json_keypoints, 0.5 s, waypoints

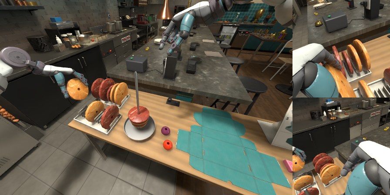R 665 -27 501, -25 52 -82, 91 42 0, 31, tips 21 23 153, 21 94 154, 8 54 93. L 676 475 255, -11 -31 -95, -95 30 1, 115, tips 23 9 153, 30 -120 156, 5 -134 154. Base. Head 6 41. Camera 222 9 622, 75 8 -66, 10 -99 0
{"right": {"points": [694.9, -89.3, 599.3, 642.3, -37.8, 501.1, 688.3, -16.2, 501.0], "thumb": [21.1, 22.6, 153.2], "index": [21.5, 93.5, 154.5], "middle": [8.5, 54.1, 92.8]}, "left": {"points": [688.8, 512.4, 368.8, 611.3, 495.8, 256.1, 740.5, 454.9, 254.7], "thumb": [22.7, 8.9, 153.4], "index": [30.0, -120.0, 156.2], "middle": [4.7, -133.8, 153.5]}, "base": [0.0, 0.0, 0.000], "head": [0.101, 0.720]}

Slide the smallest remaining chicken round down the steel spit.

{"right": {"points": [694.5, -89.6, 599.5, 641.9, -38.1, 501.3, 688.1, -16.4, 501.2], "thumb": [21.0, 21.9, 153.0], "index": [21.2, 93.9, 154.3], "middle": [8.4, 54.5, 93.4]}, "left": {"points": [682.7, 463.1, 446.2, 602.5, 410.7, 352.2, 718.3, 378.4, 348.3], "thumb": [19.6, -7.2, 156.5], "index": [28.9, -118.1, 156.5], "middle": [6.8, -116.0, 155.1]}, "base": [-0.1, -0.2, 0.000], "head": [0.103, 0.720]}
